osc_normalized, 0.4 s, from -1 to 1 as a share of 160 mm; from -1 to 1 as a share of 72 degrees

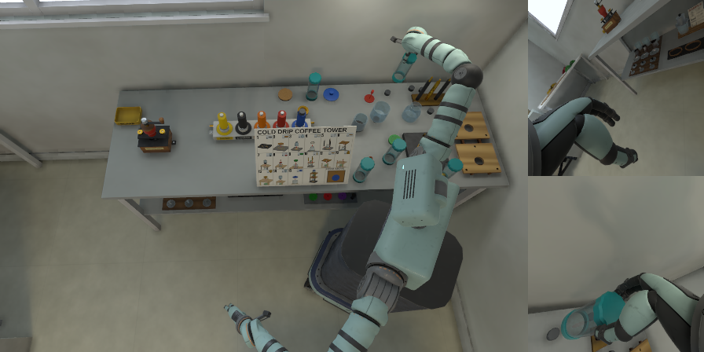R 266 -775 259, -1 -1 -100, -31 -95 1, 53, tips 13 7 104, 17 72 105, 3 73 105. L 434 492 -3, -1 0 -100, -99 13 1, 51, tips 13 -8 105, 18 -71 106, 4 -71 105. Base. Camera 317 466 1419, 19 -35 -92, -88 -47 -1

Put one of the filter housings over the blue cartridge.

[0.467, 0.331, 0.292, 0.006, -0.001, 0.323, 0.06, 0.000, 0.000, 0.000, 0.000, 0.000, 0.000, 0.000, 0.000, 0.000, 0.000, 0.002, -0.001, 0.000, 0.000, 0.000, -0.26, 0.000, 0.000, 0.000, 0.000, 0.000, 0.000, 0.000, 0.000, 0.000, 0.000, 0.000, 0.000]
